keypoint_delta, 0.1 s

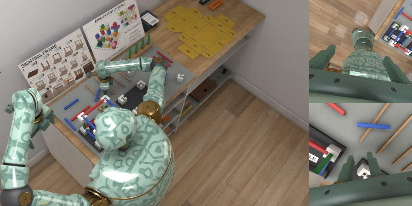R -156 1487 1054, 0 100 0, -11 0 99, 30. L -327 1056 546, 0 100 0, 45 0 89, 110. Base. Camera 1612, 7 83 55, 100 -9 0

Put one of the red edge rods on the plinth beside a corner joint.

R463496485506501503490501500 L500500500 B500500500
